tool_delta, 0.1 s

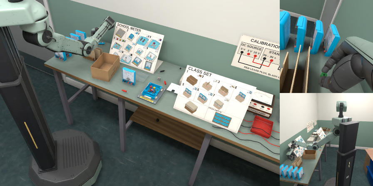R -356 1046 1729, -23 96 -14, -62 -3 79, 1, tips 19 41 148, 22 69 150, 8 54 77, -13 50 68. Base. Camera 1947, 2 68 73, 100 -2 0

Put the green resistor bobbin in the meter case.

R504496479494494507499t503515495i502485495m500500500r500502499 B500500500
